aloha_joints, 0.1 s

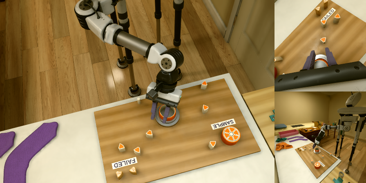R joints 76 87 -91 111 -124 85 80, 759 -245 83, 37 -36 -86, -69 -72 1, 33. Torso joints 577. Camera 1145 -407 963, -50 13 -85, 37 92 -8
[1.325, 1.517, -1.593, 1.931, -2.163, 1.476, 1.398, 0.30, 0.577]

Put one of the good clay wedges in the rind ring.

[1.271, 1.514, -1.588, 1.831, -2.171, 1.541, 1.509, 0.30, 0.577]
